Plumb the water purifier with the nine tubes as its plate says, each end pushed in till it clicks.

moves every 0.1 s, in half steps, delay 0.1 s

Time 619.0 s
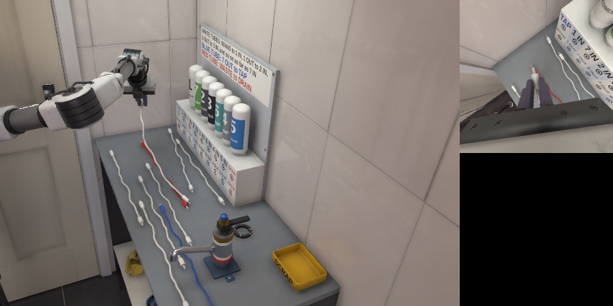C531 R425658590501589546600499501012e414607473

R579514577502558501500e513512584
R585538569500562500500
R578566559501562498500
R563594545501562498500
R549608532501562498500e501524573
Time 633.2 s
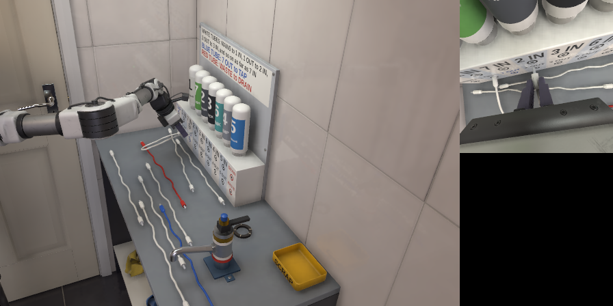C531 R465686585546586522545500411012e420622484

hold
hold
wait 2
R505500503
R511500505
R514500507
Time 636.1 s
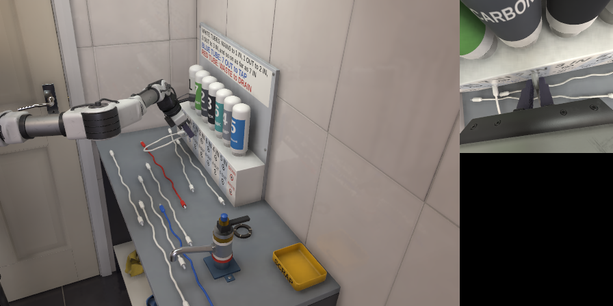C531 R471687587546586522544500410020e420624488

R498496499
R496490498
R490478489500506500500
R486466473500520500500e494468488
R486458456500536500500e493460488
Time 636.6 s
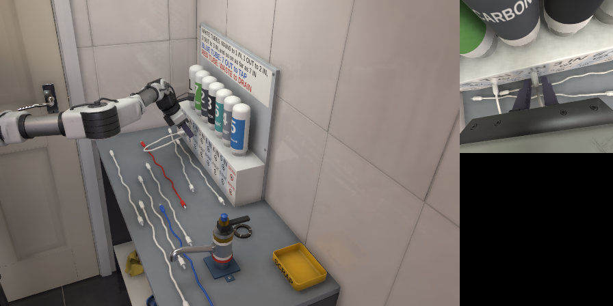C531 R469685586546586521542500409023e420621486

R492460438499550502500e493462488
R499470428499556502500e493470488
R506482423499560502500e493478486
R511490421499560502500e494484488
R514492420501560503500e496488489
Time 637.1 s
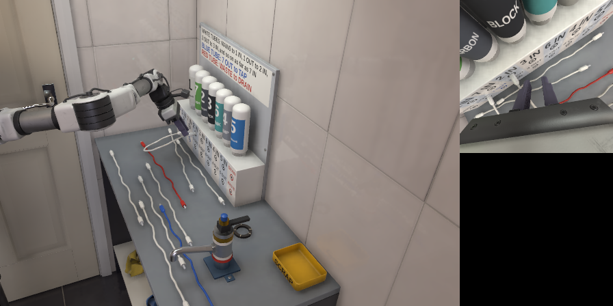C531 R468677571550586501503500400023e418615483

R515498421501558503500e497492488
R517502422499558502500e498496490
R517510422499558502500e500504491
R516518424499558502500e502512492
R514530429501558503500e504520495
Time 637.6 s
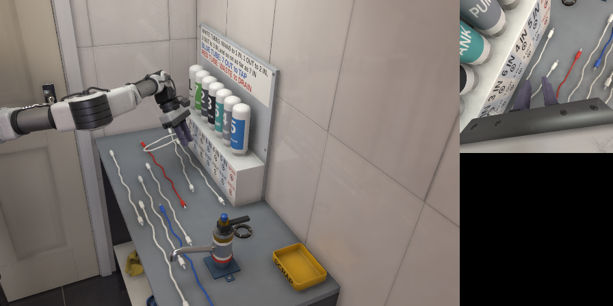C531 R472677551543587477453500412023e417613480

R513542435501558503500e506526501
R510554445502558501500e508532506
R507564457500558500500
R505568471500554500500
R502568481500548500500
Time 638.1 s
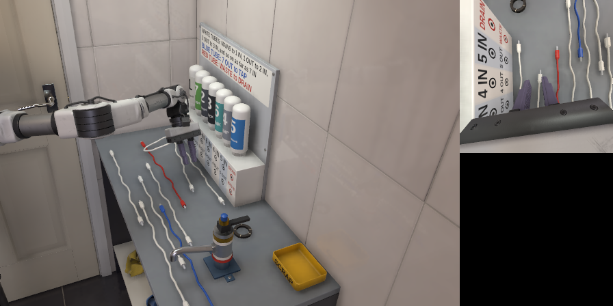C531 R475688536526588460416500446023e419621480

R501556489502534501500
R499538497
R500518500500504500500
hold
R500502500
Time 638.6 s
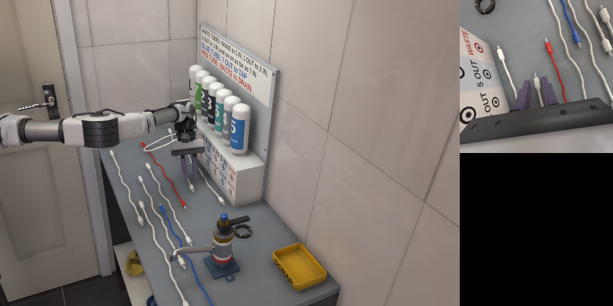C531 R476700533515588456405500469023e421630484

hold
hold
hold
R501508503
R502518505
R501532507e501510512
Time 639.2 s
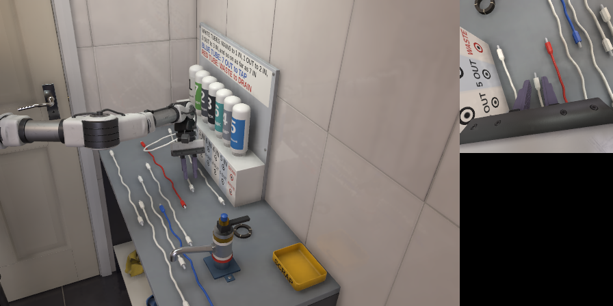C531 R476700533515588455405500469023e421630484

R501542507500498500500
R500542504
R501536503
R500524500
R500514500
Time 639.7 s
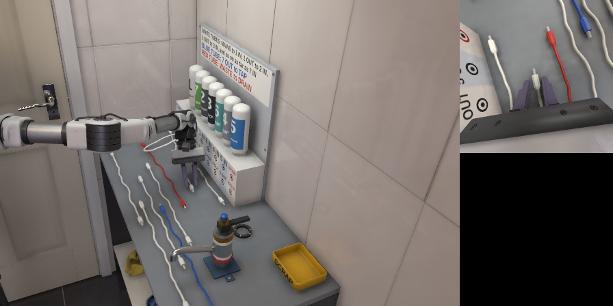C531 R476710535515588456405500468023e421635487

R500506500
R500504500502500501477
hold
hold
hold
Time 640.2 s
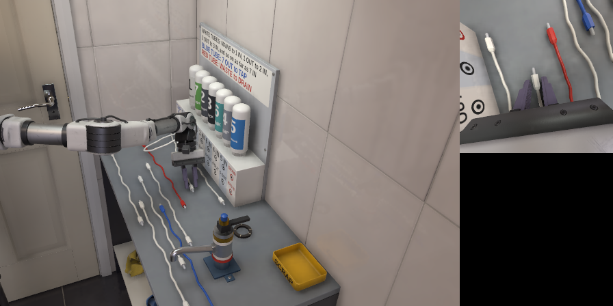C531 R476711535515589456405500468012e421636487

hold
hold
R500496500
R502486496
R505458485
R509432471e496458471
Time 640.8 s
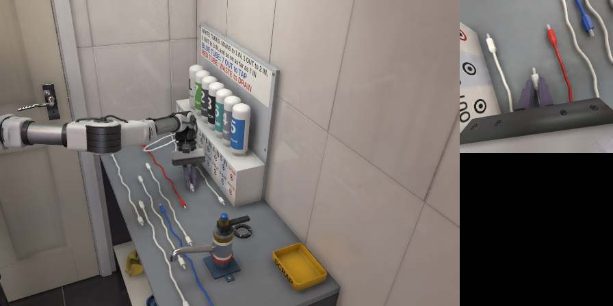C531 R476708534515589456405500468012e421634485

R516408452500492500500e491438454
R522400440500482500500e486434440
R525402432500464500500e479436424
R525410432500450500500e471438416
R525416432500442500500e463442410
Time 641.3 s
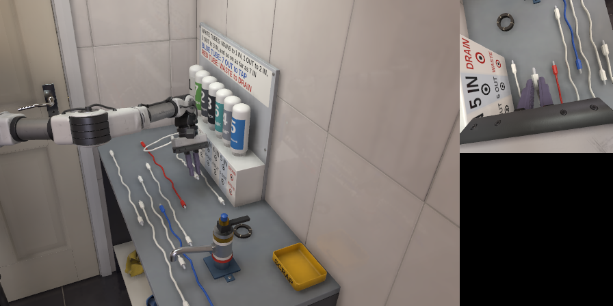C531 R481685519525589461415500447012e416618469

R525416432500440500500
R525416434500438500500
R521414437500440500500
R511410454500440500500
R496408476498440499500e457488437
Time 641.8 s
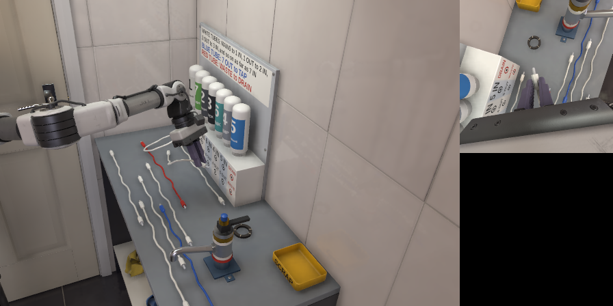C531 R487663504541589479453500412012e405608447

R474424518498440499500
R457446557500440500500
R449470584500440500500
R445486593500440500500e500506496
R443498597500440500500e507510503
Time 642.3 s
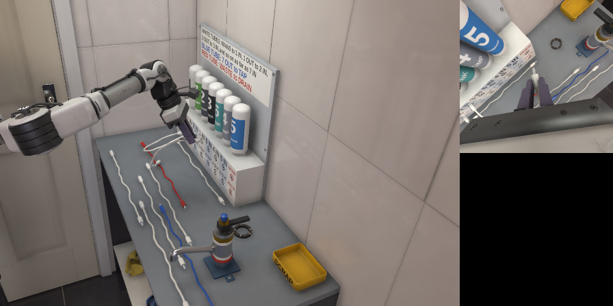C531 R478651515547588499499499400012e400608441

R445504598502440501500e512516508
R445510598502440501500e516522512
R447512597500440500500e522526519
R447512599500440500500e526526525
R447514599500440500500e527528531
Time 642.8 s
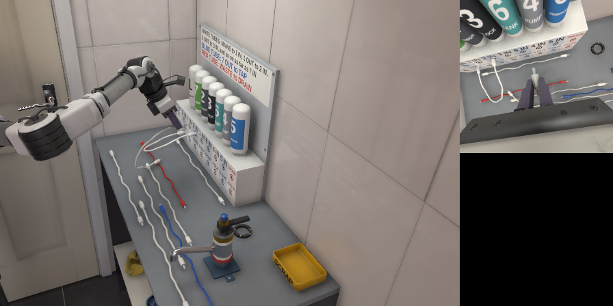C531 R462653542539589525554499416012e405613445

R447514599502440501500e528526535
R447516597500440500500
R447514597500440500500
R447514597500440500500
R449512598502440501500e533530566
